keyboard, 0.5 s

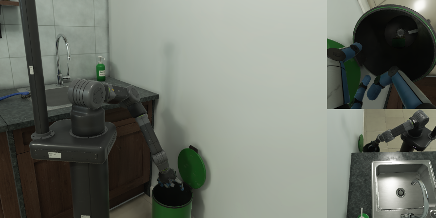R 94 922 1251, 32 91 25, -87 18 45, 117, tips 0 -67 146, -21 0 94, 0 66 146, -51 0 147. Camera 1320, 2 33 94, 100 -5 0

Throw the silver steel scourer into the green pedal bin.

> a25 r107 s15
